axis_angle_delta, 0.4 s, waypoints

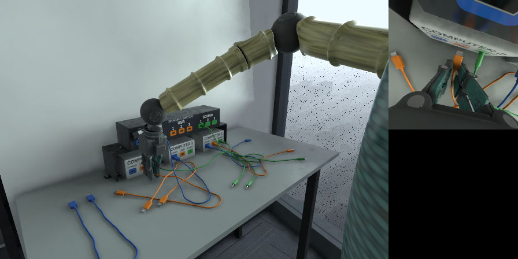R 811 83 34, 18 4 -98, 14 -99 -1, 14. Camera 79 353 430, 81 -50 -30, -53 -85 -2

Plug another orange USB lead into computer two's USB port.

position: 1.4 0.3 0.0; rotation: 0.99 0.03 0.17 0.1; gripper: 0.0
